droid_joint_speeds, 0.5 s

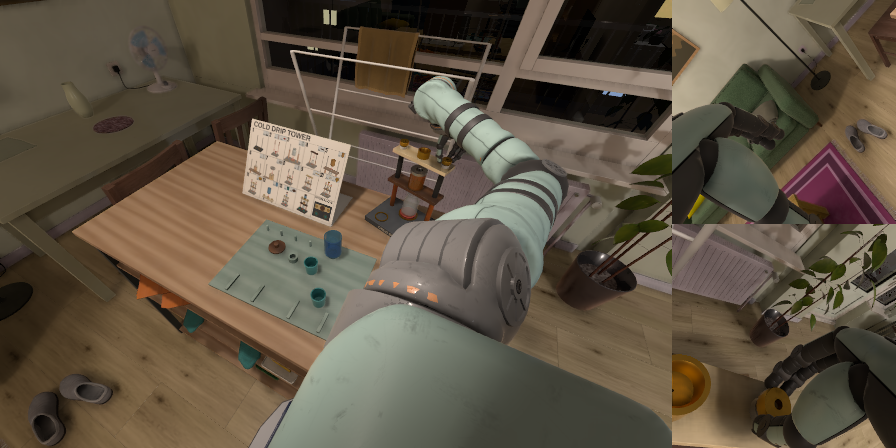R joints -38 69 50 78 82 -128 138, 56 -795 283, 1 0 -100, -73 -68 0, 23, tips 12 20 104, 21 53 106, 6 58 106. L joints 81 86 -47 106 118 -103 73, 461 317 527, 0 0 -100, -100 0 0, 81, tips 13 10 103, 18 -89 104, 3 -90 105. Torso joints 424. Base. Head -63 46. Camera 30 -75 698, 31 -62 -72, -89 -46 0

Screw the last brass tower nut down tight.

[-0.25, -0.44, 0.46, 0.27, -0.19, 1.33, -2.65, 0.62, 0.000, -0.005, 0.000, 0.000, 0.010, -0.001, 0.000, 0.009, -0.001, 0.01, -0.01, 0.00, 0.00, 0.00, -0.01, 0.01, 0.00, 0.000, 0.000, 0.000, 0.000, 0.000, 0.000, 0.000, 0.000, 0.000, 0.000, 0.000, 0.000, 0.002, 0.00, 0.00]
